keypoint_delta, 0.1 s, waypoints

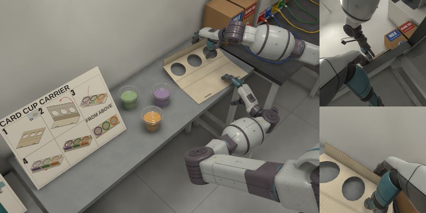R 216 1066 1291, -14 98 17, -60 -22 77, 74, tips 21 13 154, 30 107 155, 6 107 155. L 353 1183 1116, -53 53 66, 32 85 -43, 119, tips 21 14 152, 30 -134 152, 6 -135 153. Base. Camera 1982, 0 76 65, 100 0 0

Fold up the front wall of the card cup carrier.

R515464481492497508510506486t500500500i499491500m500493499 L497510502505500494504518497t500500500i500523506m500525503 B500500500
